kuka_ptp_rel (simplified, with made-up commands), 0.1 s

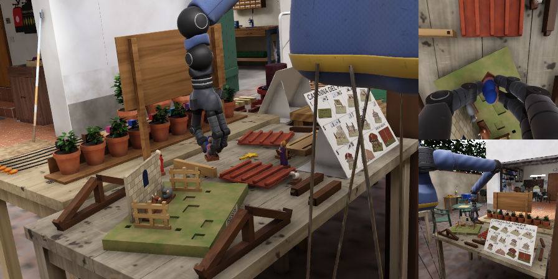R joints 93 21 -125 106 -58 -6 -9, 657 -69 163, -2 -2 -100, -100 -2 2, 15, tips 0 -18 176, 15 19 178, -15 19 178. Torso joints 910. Base. Camera -355 817 554, 73 -64 -26, -67 -73 -9

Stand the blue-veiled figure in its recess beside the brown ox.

PTP_REL {A1 -0.39, A2 -2.57, A3 -0.23, A4 -0.71, A5 0.22, A6 -0.03, A7 -3.92}
GRIP(0.2)
SET_torso({t1 7.3})
